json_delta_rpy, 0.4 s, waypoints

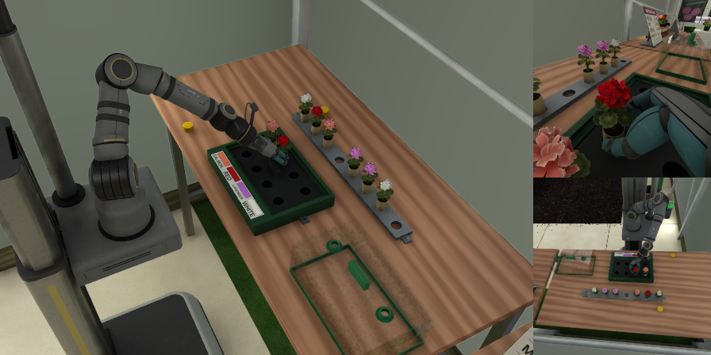R 543 31 57, 64 9 -76, 14 -99 0, 28, tips 13 17 105, 18 57 105, 3 57 106. Base. Camera -7 -993 1116, 31 64 -70, 90 -44 -1

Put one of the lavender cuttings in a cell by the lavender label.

{"arm": {"position": {"x": -23.9, "y": -5.6, "z": 56.5}, "rotation": {"roll": -0.1, "pitch": -0.6, "yaw": -1.5}, "grip": 0.66, "thumb": {"thumb_x": 0.0, "thumb_y": -10.2, "thumb_z": 0.0}, "index": {"index_x": 0.0, "index_y": 14.0, "index_z": 0.2}, "middle": {"middle_x": 0.0, "middle_y": 15.3, "middle_z": 0.0}}, "base": {"forward": -0.1, "left": 0.1, "turn_left": 0.0}}
